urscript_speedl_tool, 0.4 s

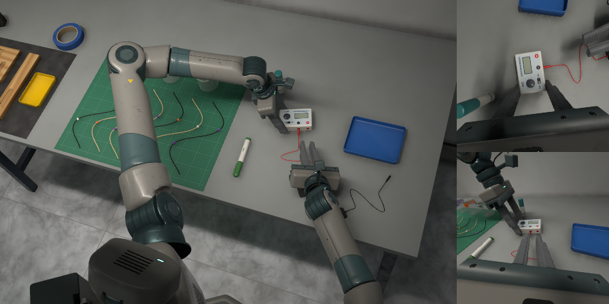R 23 1383 767, -9 41 91, 97 25 -2, 17. L -43 1429 895, 26 97 -1, -6 1 -100, 65. Camera 1451, -13 87 48, 99 15 0

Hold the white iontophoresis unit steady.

speedl(in_tool([0.000, 0.000, 0.000, 0.00, 0.00, 0.00]), a=5) # right
rq_move(221) # right
speedl(in_tool([0.012, 0.071, 0.003, 0.02, 0.00, -0.07]), a=5) # left
rq_move(155) # left
